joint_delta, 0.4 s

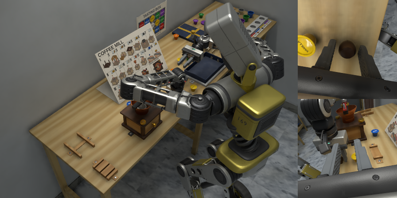R joints 68 42 -75 90 -27 60 -84, 427 -19 186, -27 95 -17, 96 27 -1, 26. L joints 90 34 -107 123 -100 76 6, 326 95 25, 0 0 -100, -99 -10 0, 42. Torso joints 320. Base. Camera -490 832 1140, 59 -41 -70, -57 -82 0

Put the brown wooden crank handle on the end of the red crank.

L500500500500500500500458 B500500500
